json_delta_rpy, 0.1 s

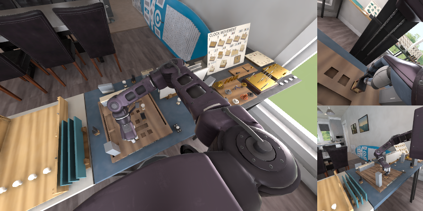R 301 15 88, -5 -2 -100, -100 5 5, 2, tips 12 31 104, 20 44 105, 5 46 105, -9 36 47, -18 35 43. Base. Head -25 58. Camera 114 -30 629, 48 -22 -85, -42 -91 0

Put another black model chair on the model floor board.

{"arm": {"position": {"x": 0.1, "y": 0.4, "z": -2.3}, "grip": 0.00}}
